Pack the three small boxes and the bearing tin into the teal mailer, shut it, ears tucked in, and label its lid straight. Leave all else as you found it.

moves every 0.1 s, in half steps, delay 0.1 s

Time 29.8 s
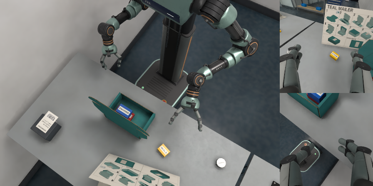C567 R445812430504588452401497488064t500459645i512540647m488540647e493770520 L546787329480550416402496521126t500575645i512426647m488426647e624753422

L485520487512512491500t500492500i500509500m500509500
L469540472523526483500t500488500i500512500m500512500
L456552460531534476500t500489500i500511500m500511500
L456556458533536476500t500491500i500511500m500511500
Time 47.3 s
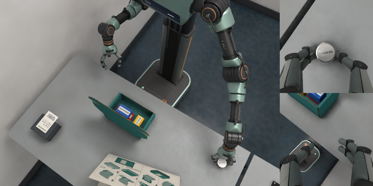C567 R445812430504588452401497488064t500459645i512540647m488540647e493770520 L600839288497592461400500506044t500530645i512469646m488469646e604749383

L487446511500508500500
L467432526500520500500
L438434541500534500500
L415450556500546498500
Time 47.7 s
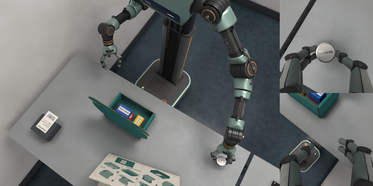C567 R446812430504588452401497488064t500459645i512540647m488540647e493770520 L595828291494592461401500515044t500530645i512469646m488470646e612746386

L399466565500554500500
L397476567502556500500
L397478565502558500500
L399480565500556500500
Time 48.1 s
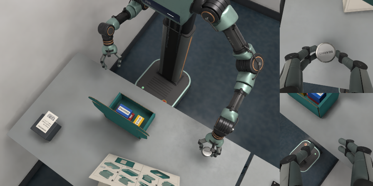C567 R445812430504588452401497488064t500459645i512540647m488540647e493770520 L575822304482592466413501550044t500530645i512469646m488470646e620743391

L397480565500556500500
L399478565500556500500
L395478565500556500500
L397480567500556500500
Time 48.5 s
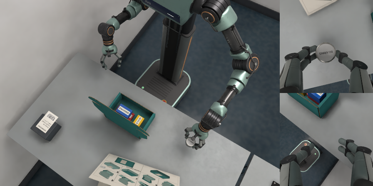C567 R445812430503588452401497488064t500459645i512540647m488540647e493770520 L554818316470592475439502579044t500530645i512469646m488470646e617748394

L397480565500556500500
L397480563500556500500
L397482561500554502500
L397482559500554502500
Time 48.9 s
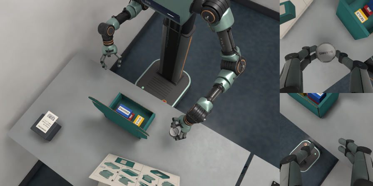C567 R445812430503588452401497488064t500459645i512540647m488540647e493770520 L532815329463592488475502597044t500530645i512469646m488470646e606757397

L397484557500556500500
L392488553502556500500
L394492545502554500500
L388492542502556500500
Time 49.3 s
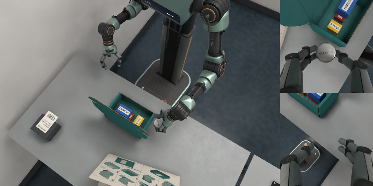C567 R445812430503588452401497488064t500459645i512540647m488540647e493770520 L511813340461592504514501599044t500530645i512469646m488470646e586766400

L396496537500552498500
L403500533500548498500
L423506526500540500500
L449516517500526500500
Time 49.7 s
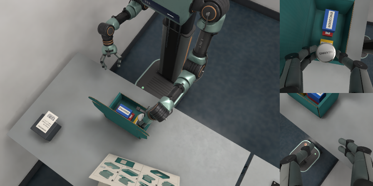C567 R445812430504588452401497488064t500459645i512540647m488540647e493770520 L489813347466592518548500588044t500530645i512469646m488470646e560767400

L476518509500512500500
hold
hold
hold
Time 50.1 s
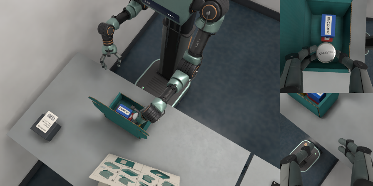C567 R445812430504588452401497488064t500459645i512540647m488540647e493770520 L484816349468592521556500583044t500530645i512469646m488470646e552765400

L500498502
L500512502
L502534502502502502500
L504554502
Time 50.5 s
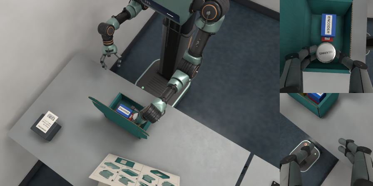C567 R445812431504588452401497488064t500459645i512540647m488540647e493770520 L484818349468592521555500583044t500530645i512469646m488470646e552765400

L504562500
L502554500
L502540502
L502522502
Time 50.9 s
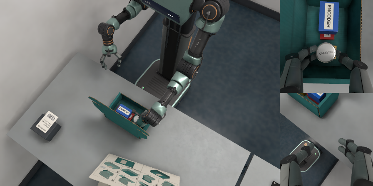C567 R445812430504588452401497488064t500459645i512540647m488540647e493770520 L485830349467592523556500583044t500530645i512469646m488470646e551764399

hold
L502502502
hold
hold
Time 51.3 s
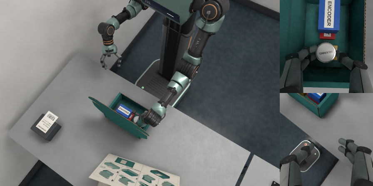C567 R445812431504588452401497488064t500459645i512540647m488540647e493770520 L485832349467592522556500583044t500530645i512469646m488470646e551764398

Lt500492498i500507499m500506499
Lt500499500i500500501m500500501
Lt500501500i500498500m500498500
Lt500502500i500497500m500497500
Lt500503500i500496500m500497500
Lt500507500i500494500m500494500
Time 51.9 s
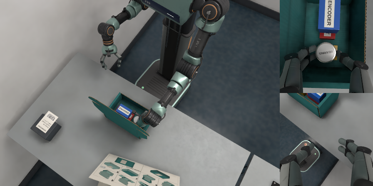C567 R445812430504588452401497488064t500459645i512540647m488540647e493770520 L485832349467592522556500583049t500533645i512466647m488467647e551764398

Li500496500
hold
hold
hold
L502488502
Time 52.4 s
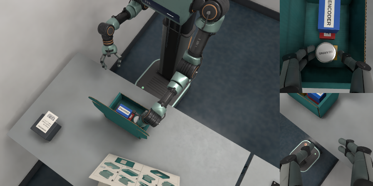C567 R445812431504588452401497488064t500459645i512540647m488540647e493770520 L485832349467592522556500583060t500539645i512462647m488462647e551764398

L502470502
L502452502
L502442504
L505438526500498502500
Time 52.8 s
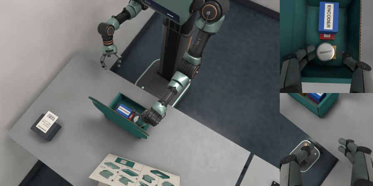C567 R445812430504588452401497488064t500459645i512540647m488540647e493770520 L485827349467592522556500583060t500539645i512462647m488462647e552765399

L513440561500492506500
L521446565507484514500
L528452535517476521500
L528462493521472525500
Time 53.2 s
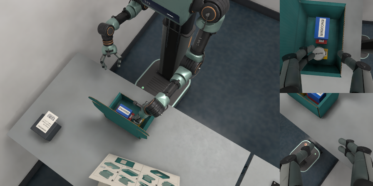C567 R445812430504588452401498488064t500459645i512540647m488540647e493770520 L487815357462590521551502586060t500539645i512462647m488462647e558769408

L522472467521474521500
L512480465515482515500
L505488482508492508500
hold
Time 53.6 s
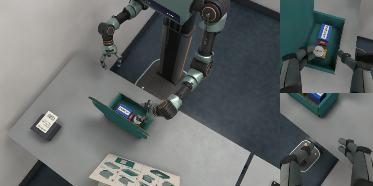C567 R445812430504588452401497488064t500459645i512540647m488540647e493770520 L491809354446581524536497593060t500539645i512462647m488462647e570769403

L500498504
hold
hold
hold
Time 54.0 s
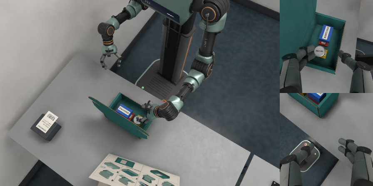C567 R445812431504588452401497488064t500459645i512540647m488540647e493770520 L491809353445580524535496594060t500539645i512462647m488462647e571768402

hold
L500500500
hold
hold
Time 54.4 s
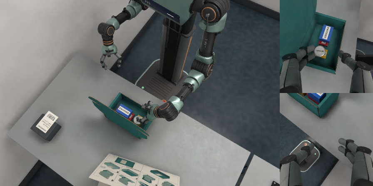C567 R445812430504588452401497488064t500459645i512540647m488540647e493770520 L491809353445580524535496593060t500539645i512462647m488462647e571768402

hold
L502498502 B500505503
B500517512
B499532522
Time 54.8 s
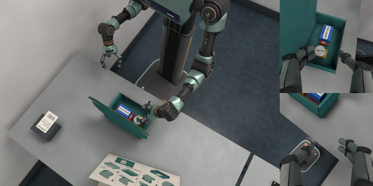C567 R446812430504588452401498487064t500459645i512540647m488540647e494770519 L492809352445580524535496594060t500539645i512462647m488462647e571768402

B499540528
B499537526
B500524517
hold
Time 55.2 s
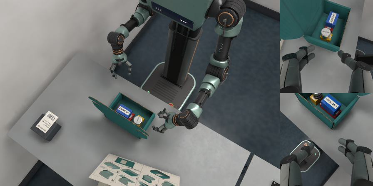C567 R464812413507588453402497480064t500459645i512540647m488540647e503770508 L515809339443580520528496596060t500539645i512462647m488462647e588768396

hold
hold
hold
hold
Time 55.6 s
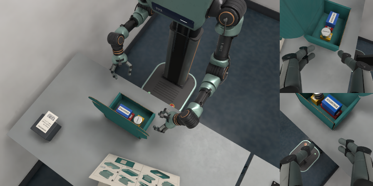C567 R461813415508587452402498480064t500459645i512540647m488540647e502770507 L512808341444580520528496596060t500539645i512462647m488462647e590768396

hold
hold
hold
hold
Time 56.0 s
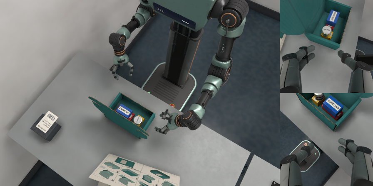C567 R464812413507588453402497480064t500459645i512540647m488540647e503770507 L515809339443580520528496596060t500539645i512462647m488462647e590768395

hold
R475484481496498496500t500505500i500495500m500495500 L497476480502494504500t500495500i500505500m500505500
R450466458492494494500 L494454454506488510500
R427454442488492491500t500505500i500495500m500495500 L487434435509482514500t500495500i500505500m500505500
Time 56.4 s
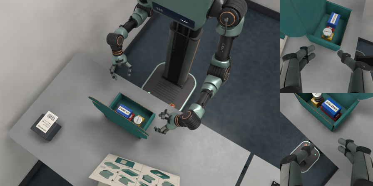C567 R460810411509587451402498479060t500461646i512538647m488538647e500771506 L514806337441579519525495597056t500537645i512464647m488464647e590768394

R417450436485490489500t500505500i500495500m500495500 L478424427511480515500t500499500i500501500m500501500
R411446436485490487500t500505500i500495500m500495500 L470418429509480518500t500495499i500504499m500504499
R413444436485490487500t500503500i500498500m500498500 L467418436509480518500t500497500i500503500m500503500
R417444436485490487500t500508499i500494499m500494499 L463432450509484516500t500495499i500504499m500504499
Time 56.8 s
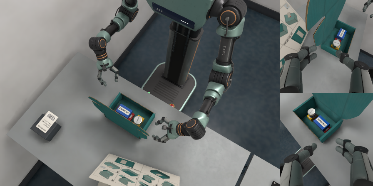C567 R443800397520581444404504472048t500467646i512532647m488532647e473771499 L509791323431570516513491599047t500532645i512468646m488468646e590762383

R417442432483490487500t500503499i500497499m500497499 L462448464507488512500t500500501i500501500m500501500
R424444428483490487500t500499500i500499500m500499500 L465484488504494508500
R430442423483488487500t500497501 L470506499
R450452428485488489500i500502501 L484514505
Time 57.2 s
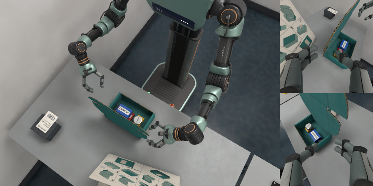C567 R427789382532572438407511464043t500469645i512529646m488529646e454765485 L501784316425564514506487599045t500531646i512470646m488470646e584758377

R469464435488488491500m500501500
R491488448492492492500
R506508466 L504498504
R511514485498500500500
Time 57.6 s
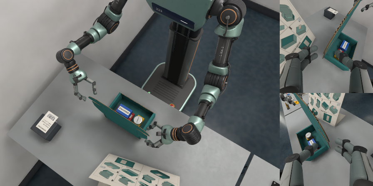C567 R421784370542564436411514457045t500468646i512531647m488530647e447758470 L500785316425564513506487599045t500532646i512470646m488469646e583759377

hold
hold
hold
hold
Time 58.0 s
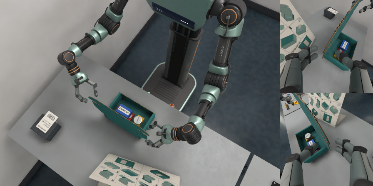C567 R422785368541564435411514457045t500468646i512531647m488530647e448758468 L500785317425564513506487599045t500532646i512470646m488469646e583759378

hold
hold
R502496500 L504496502
hold
R502498502
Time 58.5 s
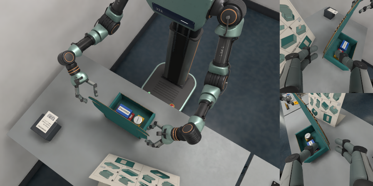C567 R422785368541564435411513457045t500468646i512531647m488530647e448758468 L500785316425564513506487599045t500532646i512470646m488469646e583759378

hold
hold
R512514491t500502500i500498500m500499500 L488516505500498500500t500495499i500504500m500504500
R523532481500502500500t500506499i500495499m500496500 L476534509
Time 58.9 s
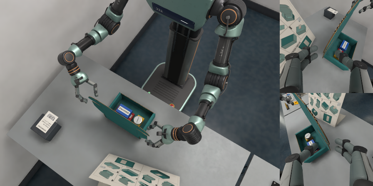C567 R422785368541564435411513457045t500468646i512531647m488530647e448759468 L500785316425564513506487599045t500532646i512470646m488470646e583759377

R529540475t500504500i500496500m500497500 L469544512t500498499i500501500m500501500
R523536477t500505499i500496499m500497499 L473538511t500494499i500504500m500504500
R515522485t500510497i500492498m500492498 L482522509t500498500i500502500m500501500
Rt500500501i500499500m500499500 Lt500492499i500506499m500506499
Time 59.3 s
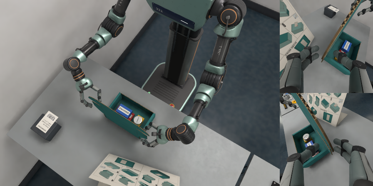C567 R427793363541564435411514457035t500474645i512526646m488527646e453760464 L494793318424564513506487599035t500526645i512474646m488474646e578760380

Rt500497501i500502501 Lt500502501i500499500m500500501
hold
Lm500498501
hold
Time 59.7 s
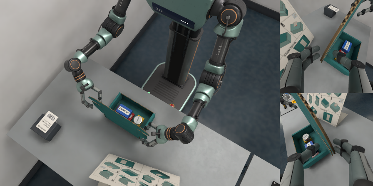C567 R428794363541564435411514457035t500473646i512526647m488526646e453760464 L494794318424564513506487599034t500526645i512475646m488474647e577760380

Rt500505500i500495500m500496500 Lt500495500i500504501m500506500
Lt500495500
Rt500505500i500495500m500496500 Lt500495500i500505500m500506500
Rt500505500i500495500m500496500 Lt500495500i500506500m500506500
Rt500505500i500495500m500496500 Lt500495500i500506500m500506500
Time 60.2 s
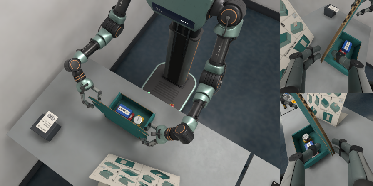C567 R428794363541564435411514458027t500478646i512521647m488522646e453760464 L494794318424564513506487599026t500522645i512478647m488480647e577760380

Rt500505500i500495500m500496500 Lt500495500i500505500m500506500
Rt500505500i500495500m500496500 Lt500495500i500506500m500506500
Rt500505500i500495500m500496500 Lt500495500i500506500m500506500
Rt500505500i500495500m500496500 Lt500495500i500506500m500506500
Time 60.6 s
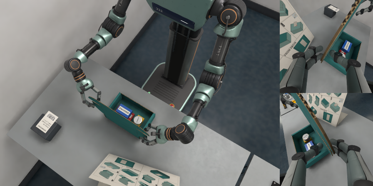C567 R428794363541564435411514458016t500484646i512516647m488518646e453760464 L494794318424564513506487599014t500516645i512484647m488486647e577760380

Rt500505500i500494500m500496500 Lt500499500i500506500m500502500
Rt500505500i500494500m500496500 Lt500501500i500506500m500501499
Rt500505500i500494500m500501500 Li500506500
Rt500501500i500497500m500499500 Lt500496499i500501499m500505498
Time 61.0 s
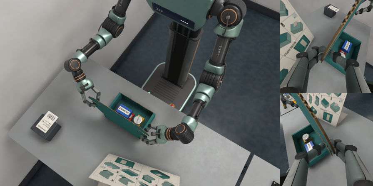C567 R428794363541564435411514457006t500489646i512510647m488515647e453760464 L494794318424564513506487599008t500514646i512491647m488488648e577760380

Rt500503498i500498499m500496499 Lt500493498i500502498m500507498
Rt500506497i500497498m500492498 Lt500492497i500502498m500508498
Rt500508496i500496497m500491497 Lm500508497
Lt500493497i500502499m500508497
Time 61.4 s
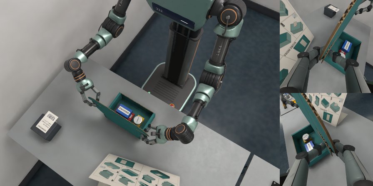C567 R428794363541564435411514457002t500491645i512506646m488515647e453760464 L494794318424564513506487599004t500513646i512495645m488489647e577760380

Rt500508496i500496498m500492497 Lt500492497i500502499m500509496
Rt500508497 L502498502500498500500i500502499
R500498504500502500500 L502498504m500509496
R504498506500512500500 L504498508500488500500
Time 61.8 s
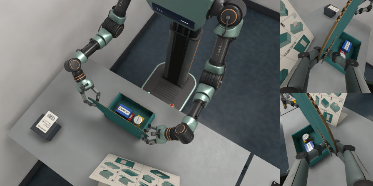C567 R428794363541564435411514457001t500492645i512505645m488514646e453760464 L493794318424564513505487599002t500512645i512496644m488490647e577760380

R511498511500526500500 L505498514500474500500
R515498515500536500500 L507498520500464500500
R517498517498540500500 L509498522500460500500
R517498513498540500500 L507498522500460500500
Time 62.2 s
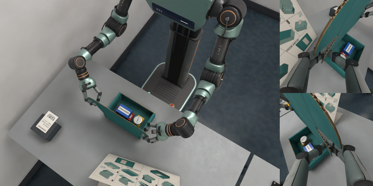C567 R429794364530564430405513472001t500492645i512505645m488514647e458764469 L494794320424564501490487599002t500511645i512497644m488489647e581764387

R519498511500540500500 L503498522500460500500m500512496
R520498509500540500500 L499498522502460502500
R520500507500540500500t500506497m500489496 L499500522502460502500
R524500507500536496500 L497498526504466502500
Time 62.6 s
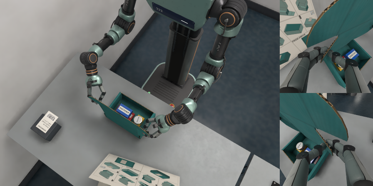C567 R432794366509564424401513499001t500492645i512505645m488516647e470770476 L495794323426564480464487592002t500511645i512496644m488488648e582770400

R530498507500526492500 L493498530506474502500
R534500504499518488500 L490500533510480506500
R538500500497514484500 L486500537514486509500t500495498i500503499m500512495
R540500496497510482500 L482500537516492509500
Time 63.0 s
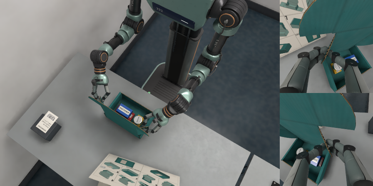C567 R436794367497564423403517518000t500493645i512506646m488513646e482772477 L495794328430564468446483582000t500510645i512496645m488490647e579772412

R542502492499504482500i500494498m500494498 L478502535516496509500m500509497
R534502490499500484500 L479500525512498505500
Ri500494498m500497499 L489500515508500504500t500494497i500505498m500505498
Li500505499
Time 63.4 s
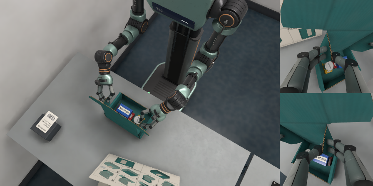C567 R443794367500563423407528523000t500491645i512509646m488510645e487772476 L491794334428563470443472577001t500511645i512494645m488493646e576772417

Rt500508497m500499500
hold
R512508505496498504500 L501506514494504502500
R523518519485496511500 L509518528485504511500
R534528532477494517500 L520528541477506515500
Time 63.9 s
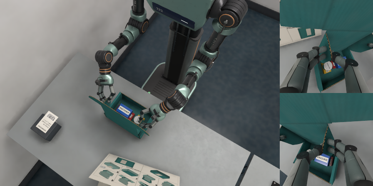C567 R444794367499562422407528523001t500492645i512510646m488510646e489772477 L491794335428562470443472577001t500511645i512493645m488493646e576772418

R538534538473494521500 L524532549473508517500
R536536534471494521500 L522536545469508518500
R534540530471494523500 L520538539469506520500i500508496m500504498
R529542527473494523500 L518542535469506518500
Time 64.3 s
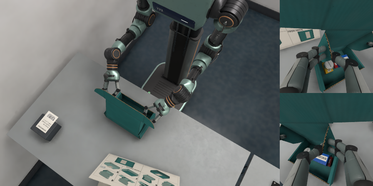C567 R449798374493546411403519517002t500492645i512512647m488511646e499773491 L496798342421547461448481583002t500511645i512491646m488493646e585773431

R525540523475494521500 L514542531473506515500
R523540519477494519500 L513542527473504515500
R519538515479496517500 L511538521477504513500t500495498i500510497
R517538511479496517500 L509540520479504513500
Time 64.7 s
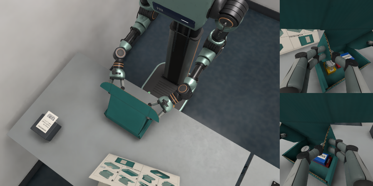C567 R453805380489527404401507514002t500493645i512513647m488511646e504771499 L499805348415528455451493587003t500511645i512490646m488492646e592772439

R514536509479496517500t500505497i500487496m500498499 L507538518479504513500
R512538507479496517500 L505540516477502513500
R512538507479498517500 L505542514477502513500
R512540507477498519500 L505544512475502513500
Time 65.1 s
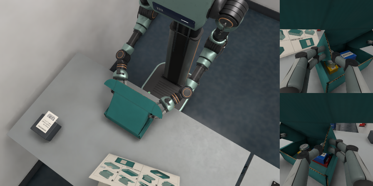C567 R456812383487511401401498513003t500492645i512514648m488511646e503771500 L501812352413512452452502588003t500511645i512489646m488492646e593771439

R510544506475500521500 L505548512471502515500
R506534504479500519500 L504538508477500511500
R502516500i500485495m500499500 L502520504486500505500
R502502498 Lt500496498i500512495m500503499
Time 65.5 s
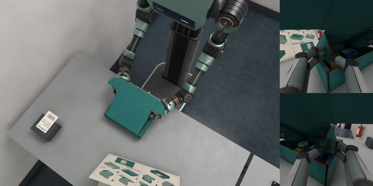C567 R457820385486493401402488515003t500492645i512514648m488510646e498773495 L503819354413494451451512586003t500511645i512489646m488492646e590773433

hold
Ri500486495 Li500511496
Rt500503499i500493498m500499500 Lt500498499i500505498m500502499
Rt500499500i500499500m500501500 Lt500500501i500499500m500500499
